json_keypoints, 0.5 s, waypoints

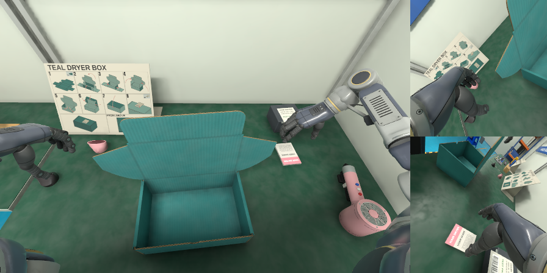R 521 -340 129, 0 1 -100, -10 99 1, 94, tips 15 -8 124, 21 101 126, 4 101 125, -13 101 122, -28 99 105. L 343 357 260, -1 0 -100, -96 26 1, 60, tips 15 -9 125, 21 -84 125, 4 -84 125, -13 -85 121, -28 -87 109. Base. Head 0 50. Camera 110 0 635, 64 0 -77, 0 -100 0
{"right": {"points": [521.9, -341.1, 248.7, 527.1, -396.4, 128.1, 515.8, -283.4, 129.2], "thumb": [15.2, -7.5, 124.5], "index": [21.1, 101.1, 125.7], "middle": [4.0, 100.9, 125.2], "ring": [-12.5, 101.5, 121.7], "little": [-27.6, 98.8, 105.2]}, "left": {"points": [343.7, 356.7, 380.3, 304.5, 367.5, 260.5, 381.5, 346.4, 260.0], "thumb": [14.5, -9.2, 124.5], "index": [20.9, -84.2, 125.2], "middle": [3.8, -83.9, 125.0], "ring": [-12.7, -85.0, 121.5], "little": [-27.5, -86.6, 109.2]}, "base": [0.0, 0.0, 0.000], "head": [0.000, 0.879]}

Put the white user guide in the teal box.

{"right": {"points": [530.0, -345.3, 200.4, 536.0, -401.3, 80.2, 524.7, -288.4, 80.6], "thumb": [15.3, -7.5, 124.6], "index": [21.0, 100.2, 125.7], "middle": [4.1, 101.1, 125.2], "ring": [-12.5, 101.7, 121.7], "little": [-27.7, 100.6, 104.7]}, "left": {"points": [343.6, 356.6, 380.2, 304.4, 367.4, 260.5, 381.5, 346.2, 260.0], "thumb": [14.6, -9.8, 124.5], "index": [21.4, -84.7, 125.1], "middle": [3.8, -83.7, 124.9], "ring": [-12.7, -85.1, 121.4], "little": [-27.9, -86.8, 109.0]}, "base": [-0.1, 0.0, 0.000], "head": [-0.003, 0.879]}
